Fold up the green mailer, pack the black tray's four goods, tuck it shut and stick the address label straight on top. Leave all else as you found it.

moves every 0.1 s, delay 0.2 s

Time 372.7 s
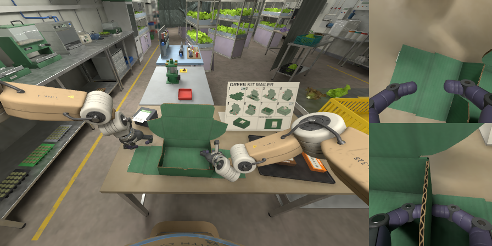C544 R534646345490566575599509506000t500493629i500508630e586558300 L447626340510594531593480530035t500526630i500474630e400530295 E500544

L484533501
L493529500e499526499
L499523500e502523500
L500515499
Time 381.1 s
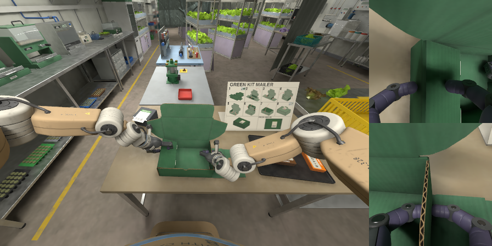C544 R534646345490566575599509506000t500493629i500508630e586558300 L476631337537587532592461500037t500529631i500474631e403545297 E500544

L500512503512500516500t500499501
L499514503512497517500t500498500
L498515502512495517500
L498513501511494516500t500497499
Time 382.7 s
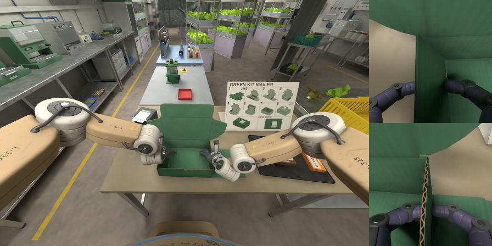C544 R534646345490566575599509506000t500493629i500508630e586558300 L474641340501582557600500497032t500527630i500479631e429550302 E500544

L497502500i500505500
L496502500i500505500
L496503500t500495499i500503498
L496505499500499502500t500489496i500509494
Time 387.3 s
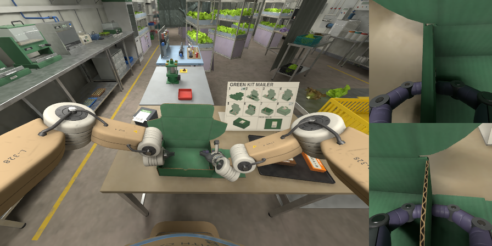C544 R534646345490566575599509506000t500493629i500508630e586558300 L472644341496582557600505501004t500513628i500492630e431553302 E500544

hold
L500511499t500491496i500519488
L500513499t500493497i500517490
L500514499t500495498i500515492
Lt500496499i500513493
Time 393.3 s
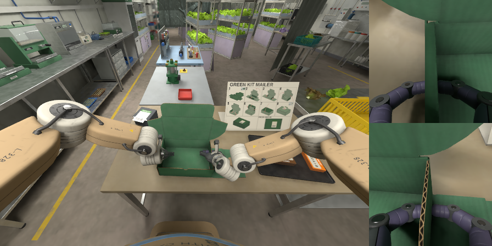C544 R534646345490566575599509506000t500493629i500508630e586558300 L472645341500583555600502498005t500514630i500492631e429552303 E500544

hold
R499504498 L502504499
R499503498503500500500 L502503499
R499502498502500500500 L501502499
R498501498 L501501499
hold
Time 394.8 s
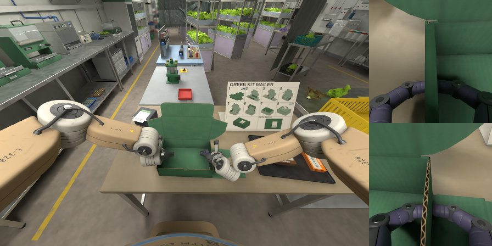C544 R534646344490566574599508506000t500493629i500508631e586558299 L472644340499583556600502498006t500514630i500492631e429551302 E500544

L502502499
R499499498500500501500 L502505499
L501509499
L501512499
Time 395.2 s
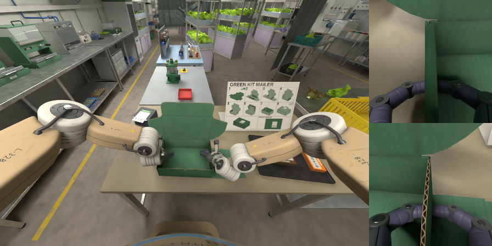C544 R534645345490566575599508506000t500493629i500508631e586558300 L472644340499583556600502498006t500514630i500492631e429552302 E500544

L501514499
L501514499
Ri500481486
L500514499
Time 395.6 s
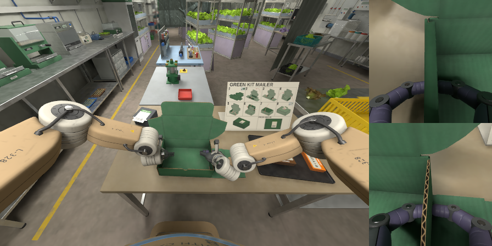C544 R534646345490566574599509506000t500493629i500508631e586558300 L472645341499583555600502498006t500514630i500492631e429552303 E500544

hold
hold
R498499499t500506496i500489493 L500512499t500497498i500509496
R498498499t500500501i500499500 L500510499t500492496i500515492
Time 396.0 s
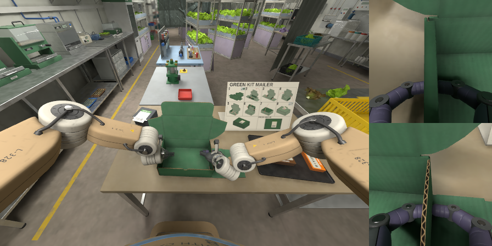C544 R534646345490566574599509506000t500493629i500508631e586558300 L472645341499584554600502498006t500514630i500492631e429552303 E500544

R499498499500500500500t500498500i500502500 L501509499t500488493i500521486
R499497499t500496500i500504500 L501507499
R500497499t500489499i500510499 L501506499i500521486
R499495498499500500500t500481501i500519499 L501505499
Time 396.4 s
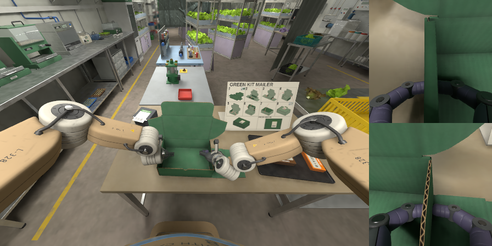C544 R534645345490567574599509506001t500491630i500509631e586558300 L472645341499584555600502499004t500513629i500493631e429552303 E500544

R499487496494501499500t500485501i500515500
R499477494488501498500i500509500 L501505500
R500469494484502497500
R500467493482503496500
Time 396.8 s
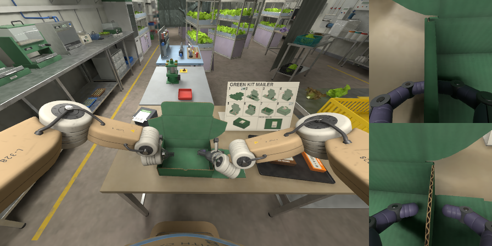C544 R533642344491570571600508505034t500474631i500525631e588558299 L472645340499584555600503499004t500513630i500493631e429552302 E500544

R499468492481504495500t500500499e482473511
R501469492481504496500e481463510
R507471492483507499500e490463506
R515476492485510502500e504466502
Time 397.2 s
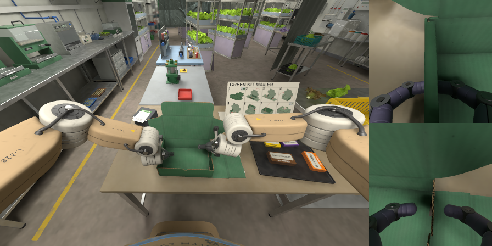C544 R533630341496586551600504500036t500473630i500526631e586552301 L472645340499584555600503499004t500513630i500493631e429552302 E500544

R523484492489513505500e517473498
R529491493493514507500e529483494
R533496494496515509500e538494489
R536501494497515509500
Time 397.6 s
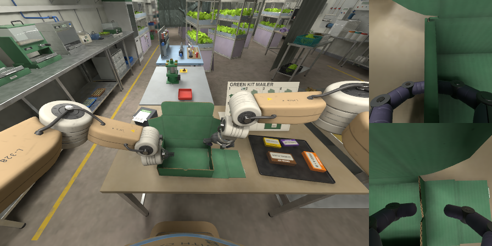C544 R540622337499593536599507485036t500473630i500526631e588539302 L472645340499584555600503499004t500513630i500493631e430552302 E500544

R542508495497514509500
R545515497498512507500
R542522499499507504500
R536525500
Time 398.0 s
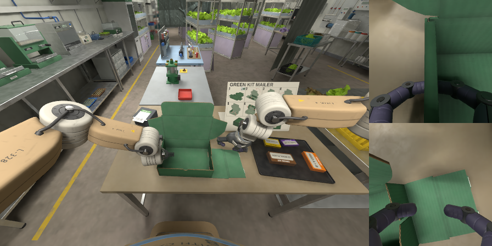C544 R555624336494594532592518465036t500473630i500526631e604539296 L472645340499584555600503499004t500513630i500493631e429552302 E500544

R530523501
R523518501500500500500
R513510500
hold
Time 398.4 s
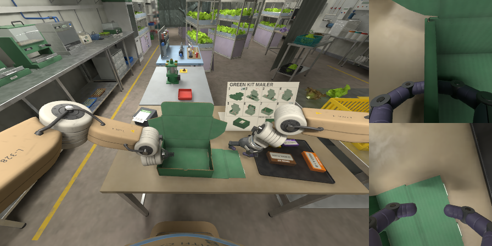C544 R569634336493594532590520461036t500473630i500526631e616545288 L471645340499583555600503499004t500513630i500493631e429552302 E500544

hold
L500505499
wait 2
R498499500
hold
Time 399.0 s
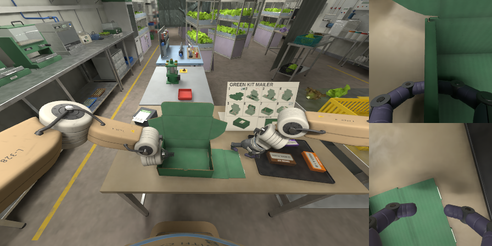C544 R572636336493595532590520461036t500473630i500526631e618546287 L471645340499583555600503499004t500513630i500493631e429552302 E500544

hold
hold
R500507497500501500500 L502505501503501500500
R501516495500502500500 L503505502503502499500
R501521496
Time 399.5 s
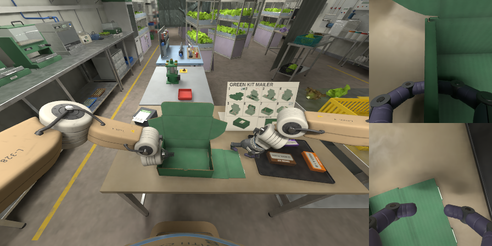C544 R571636336493594532590520461036t500473630i500526631e617546287 L472645340499583555600503498004t500513630i500493631e429552302 E500544

R500519499 L501505501
R500517499
R500513499 L500505501504500500500
R500506499
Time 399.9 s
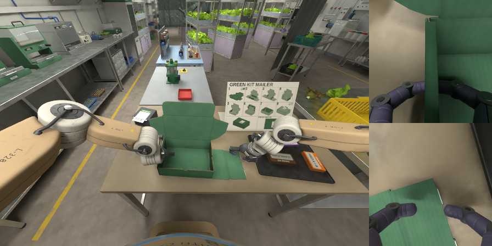C544 R572644335493595532589520459036t500473630i500526631e617551287 L472645341501584555600502497004t500513630i500493631e429552302 E500544

R498501499
R492499499
R487499500
R489499500
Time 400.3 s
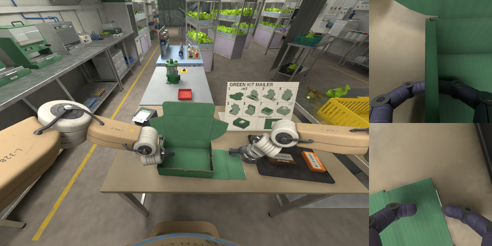C544 R572647335493595532589520459036t500473630i500526630e616553287 L472645341501583555600502496004t500513630i500493631e428552302 E500544

R492499500
R494494499i500494500
R494488499i500493500
R493481499500501500500i500491499
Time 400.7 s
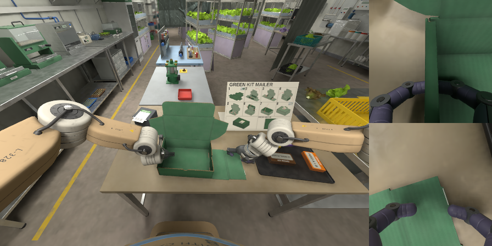C544 R569646336494595532589519459042t500473630i500531631e614553288 L472645341501583555600502496004t500513630i500493631e428552302 E500544

R491478499499501498500i500488497
R486477500498502495500i500487496
R481478501497503491500i500485495
R478482501497504487500i500483495
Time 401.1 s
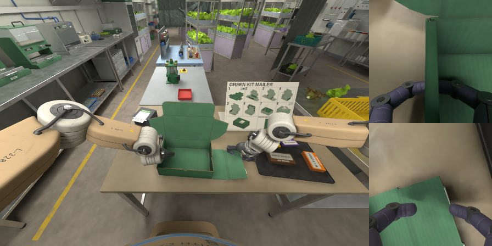C544 R568640335496595531589517459044t500473630i500534633e613550289 L472645341501583555600502496004t500513630i500493631e428552302 E500544

R476485501498505484500i500482494e439484529
R475489501499506484500i500480493e434483525
R474492501500506484500i500480493e429486519
R476496501502506485500i500480494e431493511
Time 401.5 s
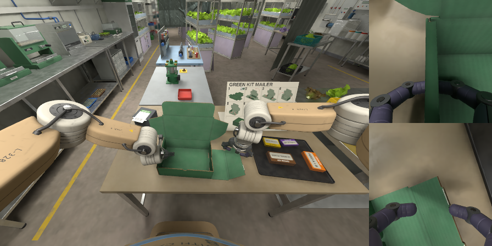C544 R562633336517595528589498454043t500473630i500533632e597544299 L472645341501583555600502496004t500513630i500493631e428552302 E500544

R478498502503506485500e434498504
R487500502503504491500i500490500e456502501
R497500500i500496503e487500499
R511499500500498507500i500501505e523488501
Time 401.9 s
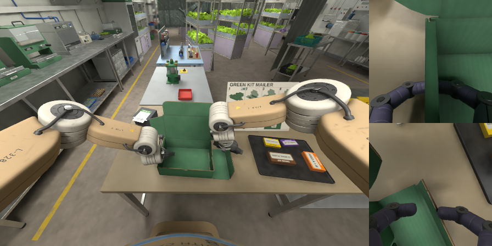C544 R555630337539588527582480447026t500473630i500515624e571539304 L473645341501583555600501496004t500513630i500493631e429552302 E500544

R522499499499495514500i500504506e554482497
R528501497499494518500i500507506
R529503496499494520500i500509506
R527502496500494520500i500509504e578505476
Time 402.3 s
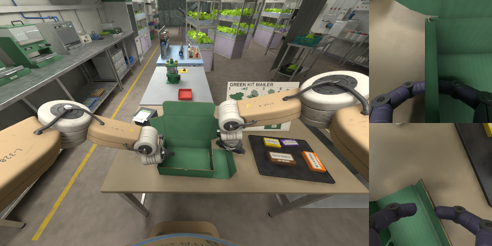C544 R560630337528592528586489450025t500473630i500515627e576535304 L473645341501583555600502496004t500513630i500493631e429552302 E500544

R525498496500496519500
R519497494498501516500i500504499
R512497492495507514500
R508497491493510513500
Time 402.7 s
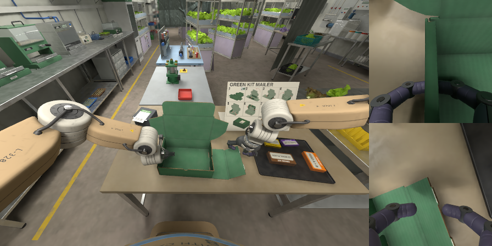C544 R569631335501596528589512455035t500473630i500524632e606535295 L472645341501583555600502496004t500513630i500493631e428552302 E500544

R507497490492511513500
R508498490492510513500
R508499490492510512500
R508499491491511511500
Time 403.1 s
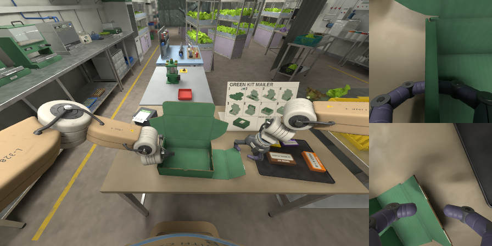C544 R572630331486597519579523442036t500473630i500526631e617537287 L472645341501583555600502496004t500513630i500493631e428552302 E500544

R506499492491512511500
R505500493491512510500
R505502493491511509500
R505503494490512508500
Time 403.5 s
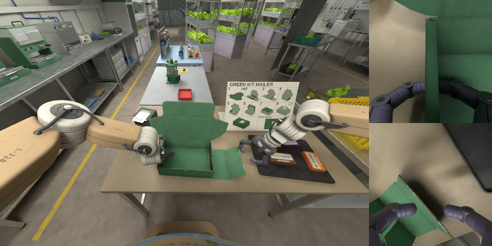C544 R575631328473596511564526428036t500473630i500526631e623539282 L472645341501583555600502496004t500513630i500493631e428552302 E500544

R504503495490512507500
R504503496489513507500
R504504496489512507500
R504504496489512507500
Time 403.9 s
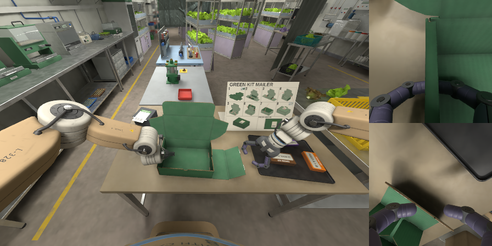C544 R577632326464593503548521415036t500473630i500526631e625541280 L472645341501583555600502496004t500513630i500493631e428552302 E500544

R503503496490512506500
R502501497493508504500
R500500498
hold
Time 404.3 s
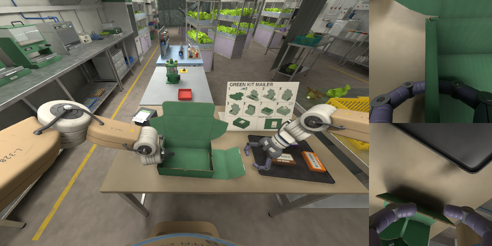C544 R579634324455589496531512406036t500473630i500526631e625544280 L472645341501583555600502496004t500513630i500493631e428552302 E500544

hold
R499508496497505502500
R499517493493510503500
R495523493493510503500
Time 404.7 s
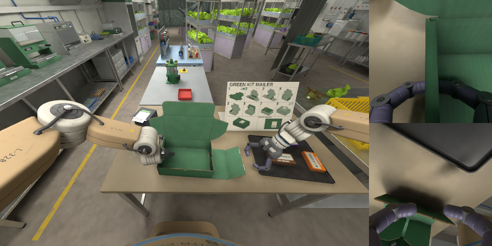C544 R579634324454589495530511405036t500473630i500526631e624544280 L472645341501583555600502496004t500513630i500493631e428552302 E500544

R489523496495507503500
R481519498497504502500
R476512500
R472505501
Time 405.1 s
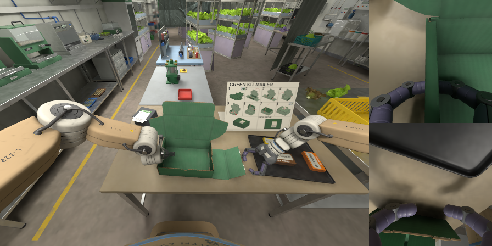C544 R576644322449586493518503402036t500473630i500526631e623551281 L472645341501583555600502496004t500513630i500493631e428552302 E500544

R472500501
R472497500
R473494499501499500500
R479491500505496501500t500501500
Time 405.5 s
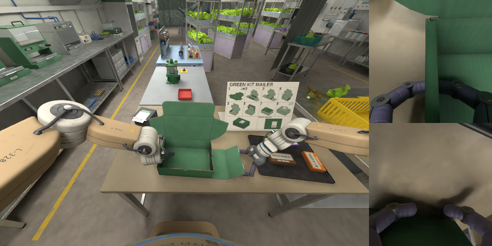C544 R565646323449586493517502401036t500473630i500526631e619554284 L472645341501583555600502496004t500513630i500493631e428552302 E500544

R485488502510491502500
R489485502513488502500e504490500
R490483502514486502500e505489499
R489483502514485502500
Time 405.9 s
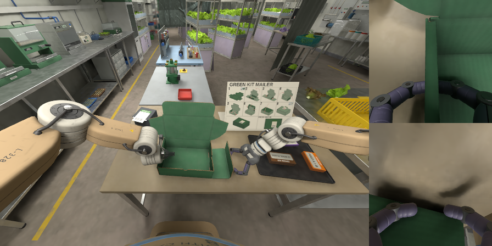C544 R558643324448585497524511404035t500474630i500526631e618554285 L472645341501583555600502496004t500513630i500493631e428552302 E500544

R487484503515484501500t500499501
R484484503515485500500
R482485503515485500500
R481486504514485499500
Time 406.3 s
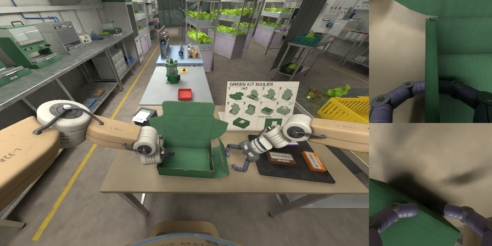C544 R554636325446584504542530414034t500475629i500526631e620550283 L472645341501583555600502496004t500513630i500493631e428551302 E500544

R479488504514486497500t500497502
R477489505515486495500t500497503
R476491505515486494500
R476493506515486494500t500497503
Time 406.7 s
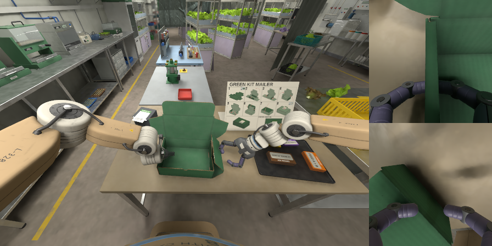C544 R547631327447584511557545431034t500475629i500526631e620547284 L472645341501583555600502496004t500513630i500493631e428552302 E500544

R477495506514487493500
R478497506514487492500t500498501
R479499505514487492500
R482502504514488492500t500496502
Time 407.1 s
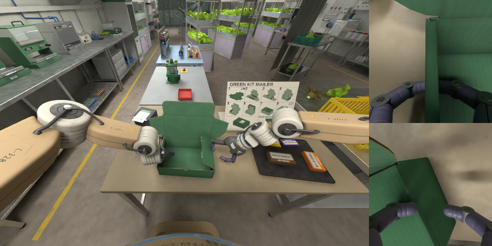C544 R538628330452586519572551454035t500475630i500526631e615545289 L472645341501583555600502496004t500513630i500493631e428552302 E500544

R487504504514489491500t500495503
R491506505514489489500
R493507506513490488500
R494508506513492486500
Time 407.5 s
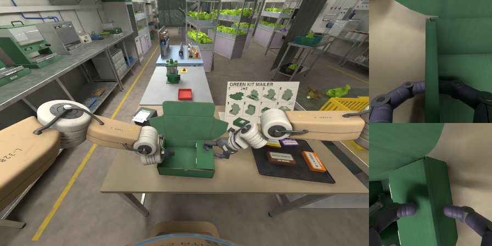C544 R532629333457586528584549477037t500472630i500526631e609545293 L472645341501583555600502496004t500513630i500493631e428552302 E500544

R496508505513494485500t500500501
R497509504512496484500e468498513
R498510504511497483500t500502500
R499512503511500482500 L500506499
